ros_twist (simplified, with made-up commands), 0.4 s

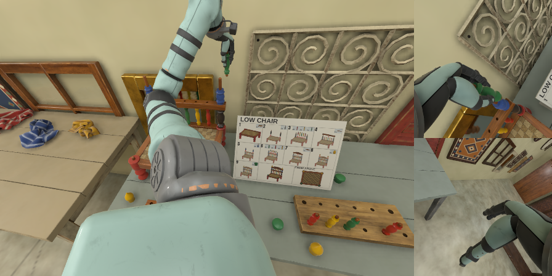R 534 -212 399, -1 0 -100, 100 0 -1, 81, tips 13 -10 103, 18 89 104, 3 90 105. L 189 688 485, 1 -1 -100, -62 -79 0, 13, tips 13 -27 104, 20 -53 105, 5 -52 106. Base. Head 81 43. Camera 41 84 712, 6 72 -69, 99 -15 -7

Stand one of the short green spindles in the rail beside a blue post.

right_twist: {linear: {x: 0.000, y: 0.000, z: 0.000}, angular: {x: 0.00, y: 0.00, z: 0.00}}
right_gripper: {position: 0.081}
right_thumb: {thumb_x: 0.000, thumb_y: 0.000, thumb_z: 0.000}
right_index: {index_x: 0.000, index_y: 0.000, index_z: 0.000}
right_middle: {middle_x: 0.000, middle_y: 0.000, middle_z: 0.000}
left_twist: {linear: {x: -0.132, y: 0.166, z: 0.001}, angular: {x: 0.01, y: 0.00, z: 0.59}}
left_gripper: {position: 0.000}
left_thumb: {thumb_x: 0.000, thumb_y: 0.000, thumb_z: 0.000}
left_index: {index_x: 0.000, index_y: 0.000, index_z: 0.000}
left_middle: {middle_x: 0.000, middle_y: 0.000, middle_z: 0.000}
cmd_vel: {linear: {x: 0.000, y: 0.000}, angular: {z: 0.000}}
head: {pan: 0.00, tilt: 0.00}
